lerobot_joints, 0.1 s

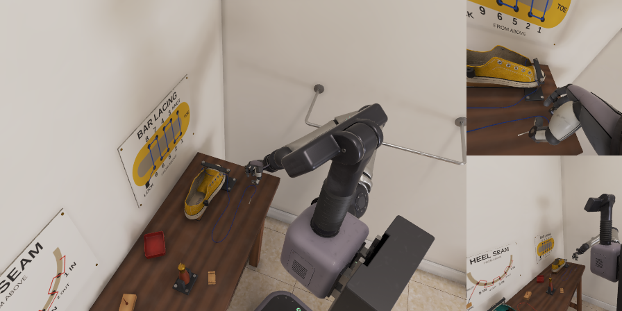R joints 148 66 13 137 48 39 -68, 422 -161 118, 3 41 -91, 94 -31 -11, 15, tips 14 20 90, 14 58 91, 5 37 62, -8 34 56. Torso joints 746. Base. Camera -86 453 1098, 48 -49 -73, -72 -70 0
{"j1.pos": 147.8, "j2.pos": 65.6, "j3.pos": 13.4, "j4.pos": 137.1, "j5.pos": 47.6, "j6.pos": 39.4, "j7.pos": -67.7, "grip.pos": 18, "thumb_x.pos": 13.8, "thumb_y.pos": 20.2, "thumb_z.pos": 89.8, "index_x.pos": 14.2, "index_y.pos": 58.4, "index_z.pos": 91.0, "middle_x.pos": 5.3, "middle_y.pos": 36.9, "middle_z.pos": 62.1, "ring_x.pos": -8.3, "ring_y.pos": 33.6, "ring_z.pos": 55.8, "t1.pos": 746.4, "forward.pos": 0.0, "left.pos": 0.0, "turn_left.pos": 0.0}

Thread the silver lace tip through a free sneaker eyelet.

{"j1.pos": 143.4, "j2.pos": 57.7, "j3.pos": 11.2, "j4.pos": 135.2, "j5.pos": 39.9, "j6.pos": 32.9, "j7.pos": -80.1, "grip.pos": 19, "thumb_x.pos": 13.8, "thumb_y.pos": 20.4, "thumb_z.pos": 89.4, "index_x.pos": 14.2, "index_y.pos": 59.4, "index_z.pos": 91.3, "middle_x.pos": 5.3, "middle_y.pos": 37.2, "middle_z.pos": 62.1, "ring_x.pos": -8.6, "ring_y.pos": 33.6, "ring_z.pos": 56.2, "t1.pos": 746.4, "forward.pos": 0.0, "left.pos": -0.2, "turn_left.pos": 0.0}
